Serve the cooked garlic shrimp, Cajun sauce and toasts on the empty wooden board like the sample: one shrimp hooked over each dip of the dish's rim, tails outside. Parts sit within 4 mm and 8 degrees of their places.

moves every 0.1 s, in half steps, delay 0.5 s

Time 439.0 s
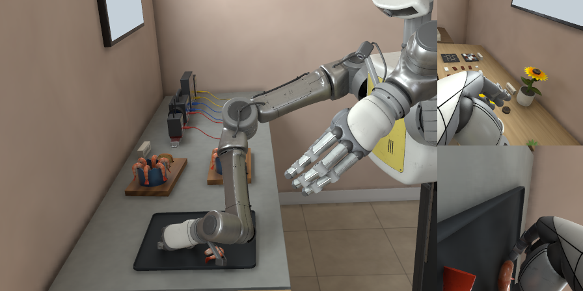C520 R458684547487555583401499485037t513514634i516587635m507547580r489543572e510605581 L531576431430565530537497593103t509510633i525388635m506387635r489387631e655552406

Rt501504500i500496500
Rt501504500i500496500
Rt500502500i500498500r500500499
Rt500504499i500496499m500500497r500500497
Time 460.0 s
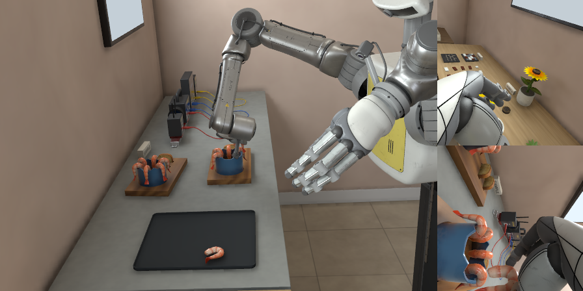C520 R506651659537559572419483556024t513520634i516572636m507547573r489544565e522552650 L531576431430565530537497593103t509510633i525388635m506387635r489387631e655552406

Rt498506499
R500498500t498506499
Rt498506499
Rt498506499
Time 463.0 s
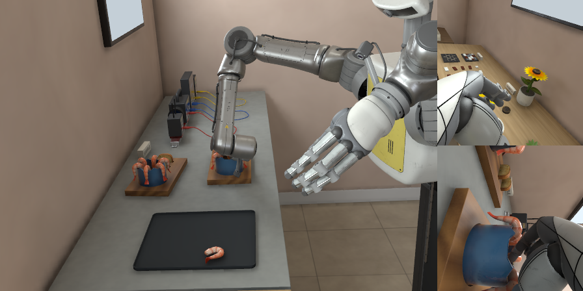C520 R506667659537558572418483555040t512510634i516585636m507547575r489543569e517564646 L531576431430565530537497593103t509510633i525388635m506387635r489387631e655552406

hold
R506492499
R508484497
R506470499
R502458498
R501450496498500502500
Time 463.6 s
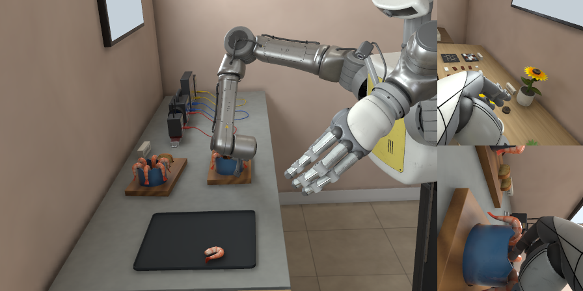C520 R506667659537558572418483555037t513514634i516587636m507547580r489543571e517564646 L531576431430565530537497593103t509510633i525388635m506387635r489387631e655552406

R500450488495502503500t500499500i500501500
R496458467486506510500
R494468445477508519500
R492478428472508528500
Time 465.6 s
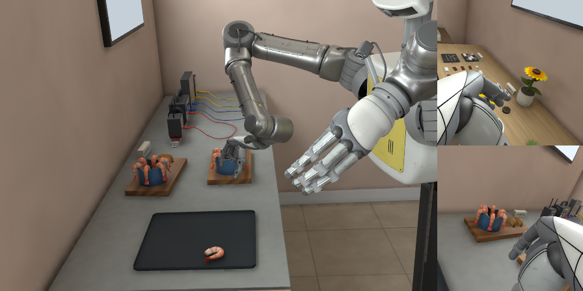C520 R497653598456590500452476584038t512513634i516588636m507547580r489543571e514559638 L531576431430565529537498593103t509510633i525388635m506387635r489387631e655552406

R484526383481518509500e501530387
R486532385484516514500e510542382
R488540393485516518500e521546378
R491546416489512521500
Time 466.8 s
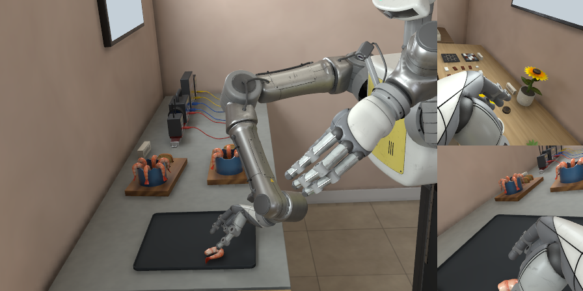C520 R488673533424563484481502598038t512513634i516588636m507547580r489543571e511584569 L531576431430565530537497593103t509510633i525388635m506387635r489387631e654552406

hold
R501498504
R501498504
R501498504
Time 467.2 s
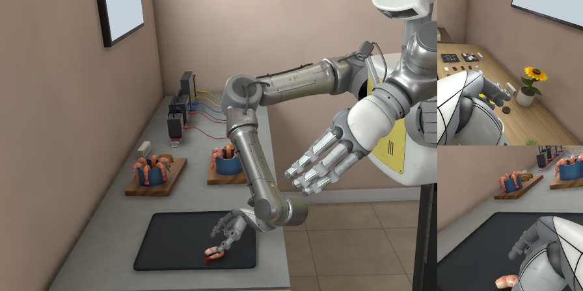C520 R488676533424563484481502598038t512513634i516588636m507547580r489543571e511586569 L531576431430565530537497593103t509510633i525388635m506387635r489387631e654552406

hold
hold
R502508502
R502518500
R502522500
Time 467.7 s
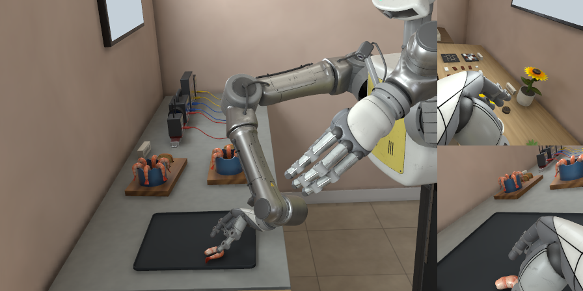C520 R487676534424563484481502598038t512513634i516588636m507547580r489543571e511586569 L531576431430565530537497593103t509510633i525388635m506387635r489387631e654552406

R502518502
R502514502
R502512502
R502510502
R502506502
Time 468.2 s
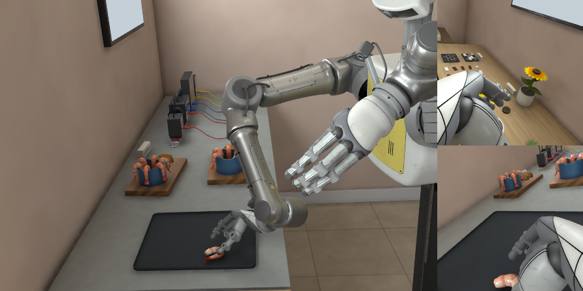C520 R488677534424563484481502598038t512513634i516588636m507547580r489543571e511588569 L531576431430565530537497593103t509510633i525388635m506387635r489387631e654552406

R502502502
hold
Ri500499500
Rt501503500i500496500
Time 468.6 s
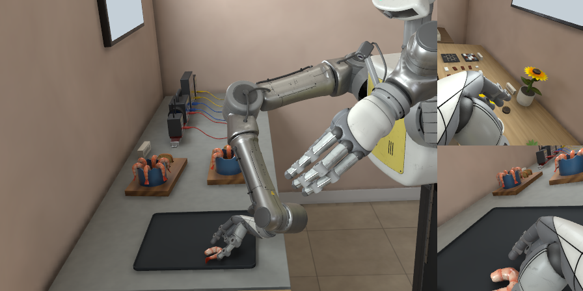C520 R487681534424563484481502598038t512513634i516588636m507547580r489543571e511591568 L531576431430565530537497593103t509510633i525388635m506387635r489387631e654552406

hold
Ri500495500
Rt501502500i500495500
Rt500502500i500494500
Rt501502500i500494500
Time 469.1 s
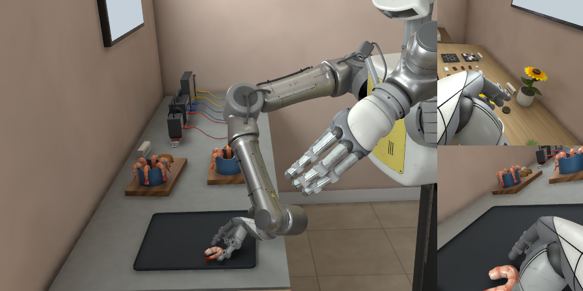C520 R487683534424563484481502598038t512513634i516588636m507547580r489543571e512592568 L531576431430565530537497593103t509510633i525388635m506387635r489387631e654552406

Rt501503500i500494500
Rt501504500i500494500
Rt501504500i500493499
Rt501504500i500493499
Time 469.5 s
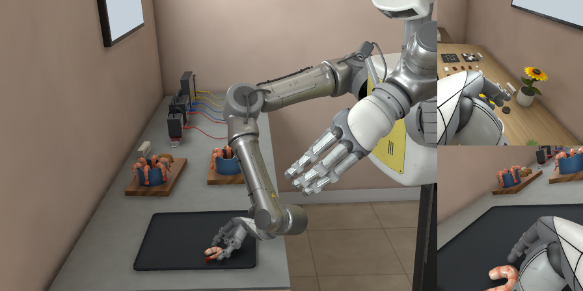C520 R487683534424563484481502598033t513516634i516583636m507547580r489543571e512592568 L531576431430565530537497593103t509510633i525388635m506387635r489387631e654552406

Rt500503500i500496499
Rt500505499i500495499m500500497r500500497
Rt500506499i500495499
Rt500506499m500500496r500500497
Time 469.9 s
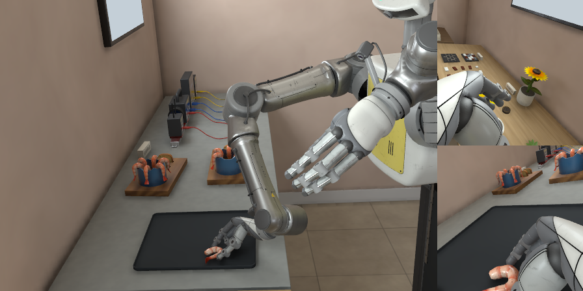C520 R487683534424563484481502598026t513519634i517576636m507547580r489543571e512592568 L531576431430565530537497593103t509510633i525388635m506387635r489387631e654552406

Rt500506499i501494499m500500497r500500497
Rt500506499m500500497
Rt500506499m500500497r500501498
Rt500505500r500501498
R502498500t500505500
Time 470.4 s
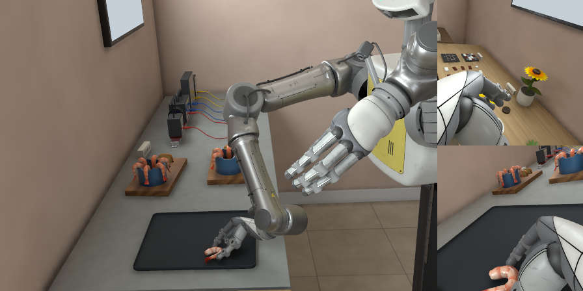C520 R487683534424563484481502598024t514520634i516573636m507547578r489543569e512592568 L531576431430565530537497593103t509510633i525388635m506387635r489387631e654552406

hold
Rt500506499
hold
hold
R502490502
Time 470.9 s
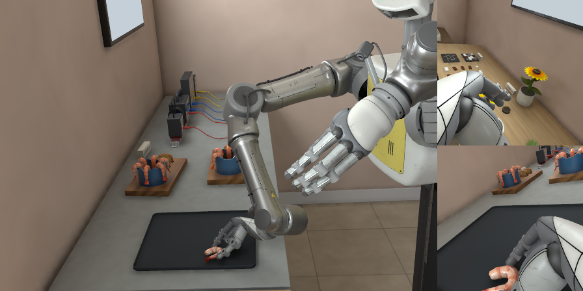C520 R487683534424563484481502598023t514521634i517573636m507547573r489544566e512592568 L531576431430565530537497593103t509510633i525388635m506387635r489387631e654552406

R502480502
R502468502
R502456502
R501440504
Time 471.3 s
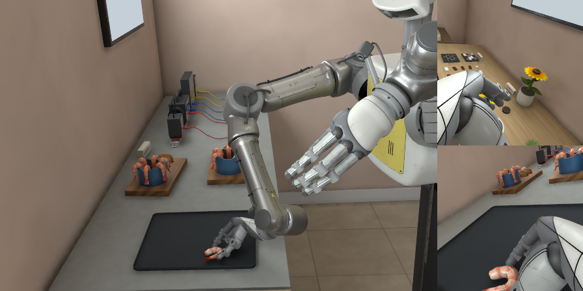C520 R488683533424563484481502598023t514521634i517573636m507547573r489544565e512592568 L531576431430565530537497593103t509510633i525388635m506387635r489387631e654552406

R502430512500502498500
R503432537503504490500t500505499e492426529
R503440565504506482500t500505499e492416543
R505448594505506480500t500506499e488424573
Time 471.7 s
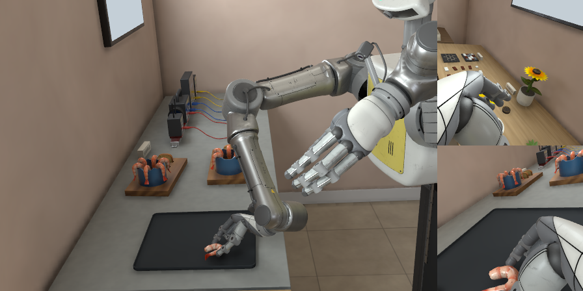C520 R488680534424563484481502598023t514521634i517573636m507547573r489544565e511588568 L531576431430565530537497593103t509510633i525388635m506387635r489387631e654552406

R506456614504508482500t500506499e487440597
R507462626504510484500t499506500e491448606
R509468628504510488500t499505500e500454605
R509472628502508488500t499506500
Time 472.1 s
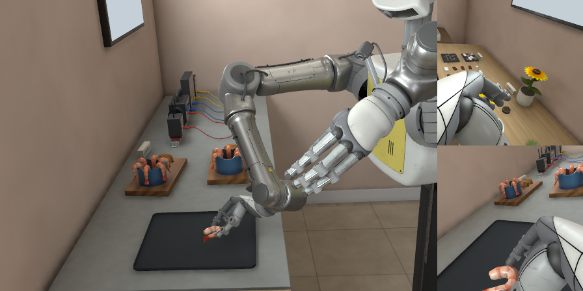C520 R488667535425564485481502598023t514521634i517573636m507547573r489544565e510576573 L531576431430565530537497593103t509510633i525388635m506387635r489387631e655552406

R509474628502508482500t499506499
R507476624504510474500t499506499e525466639
R504478618504510468500t499506499
R504480605505508464500t499505499
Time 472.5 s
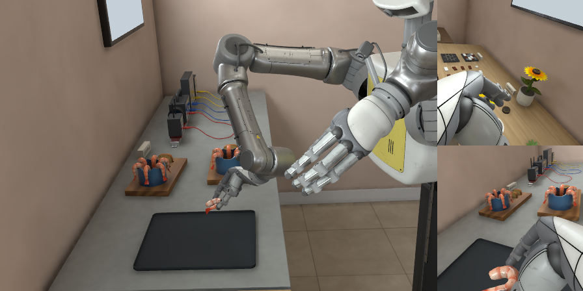C520 R489657556434574490486501599023t514521634i517573636m507547573r489544565e507560593 L531576431430565530537497593103t509510633i525388635m506387635r489387631e655551406

R502482591505508462500t499505499
R500486587506508456500t499506499
R498488585507508450500t499506499
R498488585507508448500t499506499
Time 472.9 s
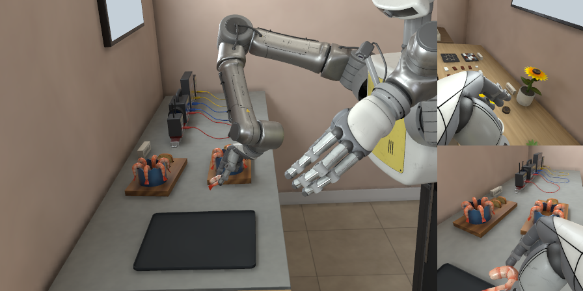C520 R491651584443582495492501600023t514521634i517573636m507547573r489544565e511551620 L531576431430565530537497593103t509510633i525388635m506387635r489387631e655552406

R498490585507508447500t499506499
R499494583508508445500t499506499
R499496581510508445500t499505499
R499498583509508447500t499505499e492518501
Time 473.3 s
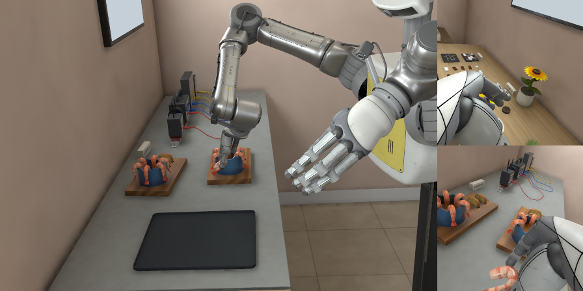C520 R493647606467594500498499600023t514520634i517573636m507547573r489544565e521546644 L531576431430565530537497593103t509510633i525388635m506387635r489387631e655552406

R498500587507510448500t499506499
R500506587505510452500t499506499
R502512585504508456500t499506499
R503524569504504468500t499506499
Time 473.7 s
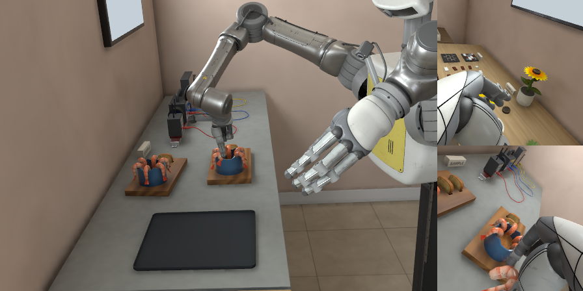C520 R494645627512599506504493600023t514521634i517573636m507547573r489544565e526547654 L531576431430565530537497593103t509510633i525388635m506387635r489387631e655552406

R502532547503502480500t499506499
R503536523t499505499
R503534506t499505499
R502520500t499505499
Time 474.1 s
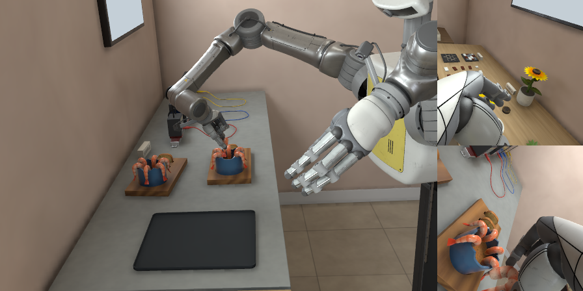C520 R495645643546588508507487599023t514521634i517573636m507547573r489544565e525553655 L531576431430565530537497593103t509510633i525388635m506387635r489387631e655552406

Rt499506499
Rt499506499
R502498500500500500500t499506499
Rt499506500
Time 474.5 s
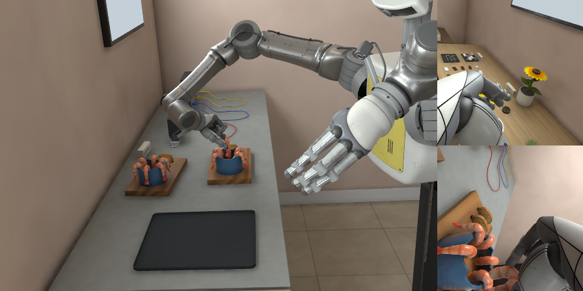C520 R496651656565576507508484598023t514521634i517573636m507547573r489544565e522561654 L530576431430565530537497593103t509510633i525388635m506387635r489387631e655552406

R502502500t499505500
R502518500t499506499
R502534500t499506499
R502538500t499506499
R502534500t499505499
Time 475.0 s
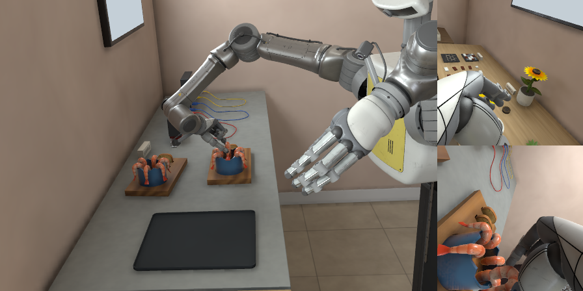C520 R496654656565576508507484598023t514521634i517573636m507547573r489544565e521563654 L531576431430565530537497593103t509510633i525388635m506387635r489387631e655552406

R502526500t499505499
R502520500t499505499
R504514501t499506499
R502510500t499504499i500496499
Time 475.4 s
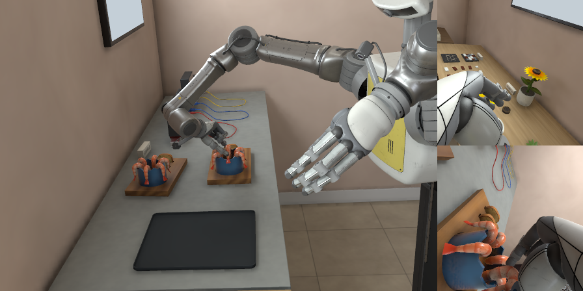C520 R496658656565576508507483598023t514521634i517573636m507547573r489544565e520566653 L531576431430565530537497593103t509510633i525388635m506387635r489387631e655552406

Rt500501500i500499500
Rt500499500i500501500
hold
Rt500499500i500501500
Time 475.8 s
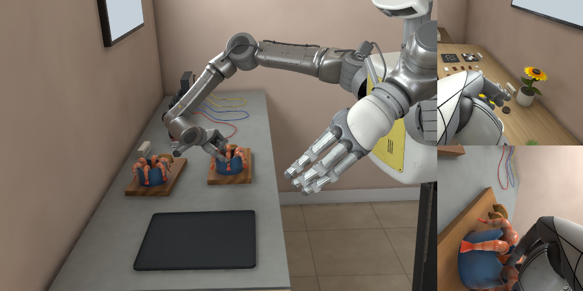C520 R496664656565576508507483598023t514520634i517573636m507547573r489544565e518570652 L531576431430565530537497593103t509510633i525388635m506387635r489387631e655552406

Rt500499500i500501500
Rt499497500i500503500
Rt499494500i500508500m500500502r500500502
Rt499492500i500512500m500500505r500499504
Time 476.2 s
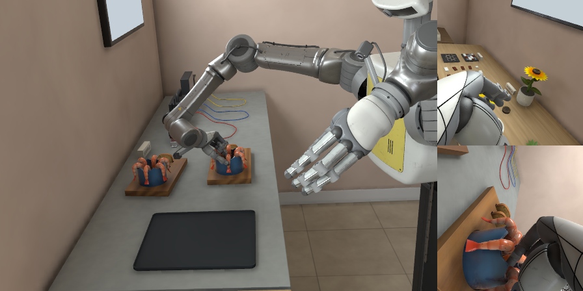C520 R496666656565576508507483598024t514520634i516573636m507547573r489544565e518571652 L531576431430565530537497593103t509510633i525388635m506387635r489387631e655552406

Rt499495500m500500506r500499505
Rt500499500r500499504
hold
Rt501502500m500500501
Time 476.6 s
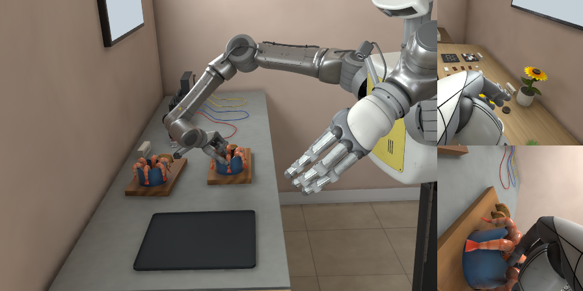C520 R496666656565576508507484598027t513518634i517575636m507547573r489544565e518571652 L531576431430565530537497593103t509510633i525388635m506387635r489387631e655552406

Rr500500501
Rt500502500
hold
Rm500500501
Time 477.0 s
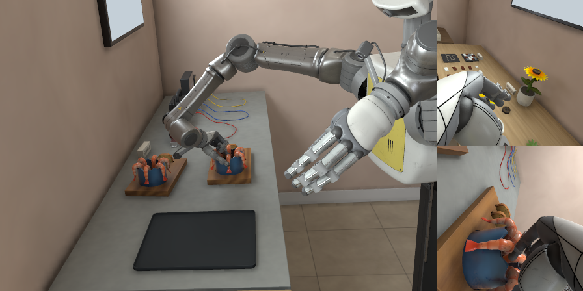C520 R496666656565576508507484598039t512512634i516587636m507547579r489543570e518571652 L531576431430565530537497593103t509510633i525388635m506387635r489387631e655552406

hold
R502492498
R503484496
R503470496
R502458498t500497500i500503500
R506444499500500502500t499494500i500506500e511460506
R512436498501498506500t499491500i500509500e519448511
R525438491502498512500t498489500i500511500
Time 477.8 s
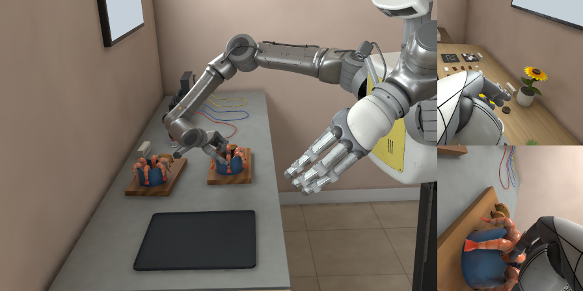C520 R496665656565576508507484598036t513514634i516587636m507547580r489543571e518571652 L531576431430565530537497593103t509510633i525388635m506387635r489387631e655552406

R538442487503496519500t498489500i500511500
R553438481504494527500t498489500i500511500
R564430475504494533500t498489500i500511499
R566432473503494535500t499491499i500508498
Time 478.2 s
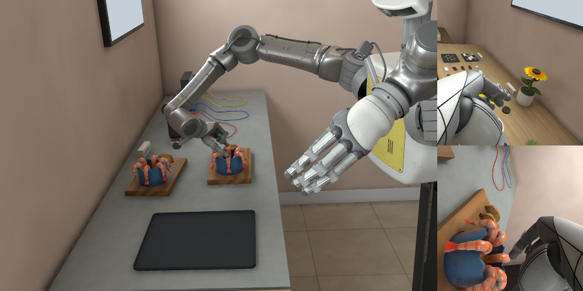C520 R496655655563577508507484598042t512511634i516591636m507547580r489543571e520564653 L531576431430565530537497593103t509510633i525388635m506387635r489387631e655552406

R562440476504494531500
R549458483503494523500
R532478488502496516500
R515490494
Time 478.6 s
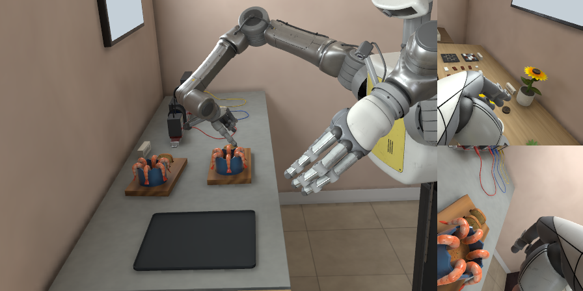C520 R503644652551585512506482598061t510499634i516604636m507547580r489543571e530551660 L530576431430565530537497593103t509510633i525388635m506387635r489387631e655552406

hold
hold
hold
hold
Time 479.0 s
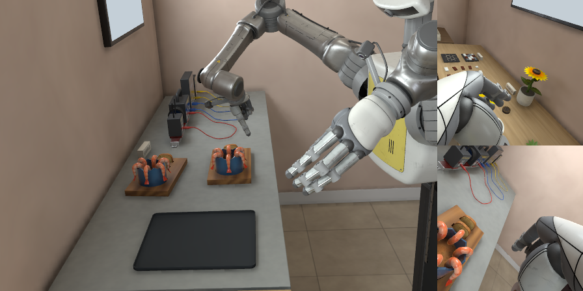C520 R516631647527595517505481598071t509490633i516607636m507547580r489543571e543542669 L531576431430565530537497593103t509510633i525388635m506387635r489387631e655552406

hold
hold
hold
hold
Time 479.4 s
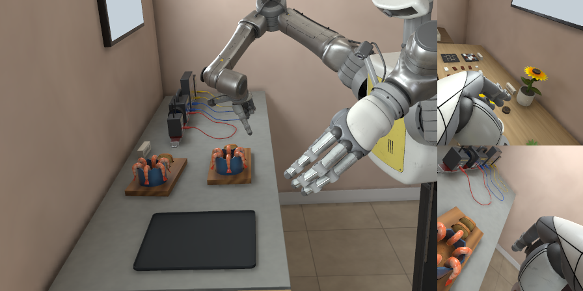C520 R516631646526595517505481598071t509490633i516607636m507547580r489543571e544541669 L530576431430565530537497593103t509510633i525388635m506387635r489387631e655552406

hold
hold
hold
hold
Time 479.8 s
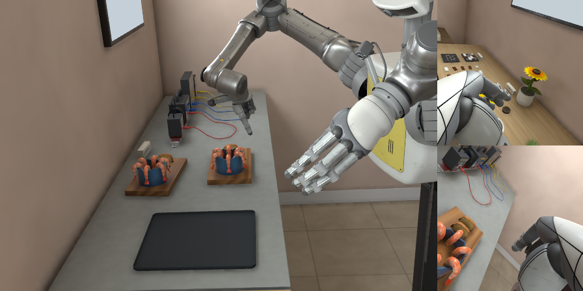C520 R517631646526595517505481598071t509490633i516607636m507547580r489543571e544541669 L531576431430565530537497593103t509510633i525388635m506387635r489387631e655552406

hold
hold
hold
hold
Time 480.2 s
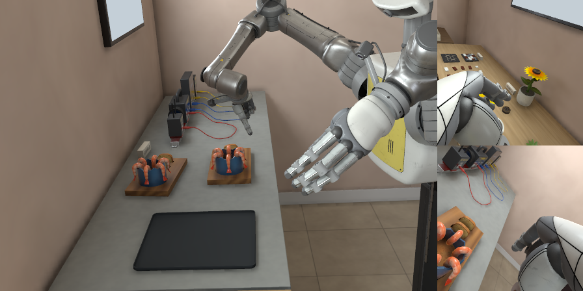C520 R517631646526595517505481598071t509490633i516607636m507547580r489543571e544541669 L531576431430565530537497593103t509510633i525388635m506387635r489387631e655552406

done
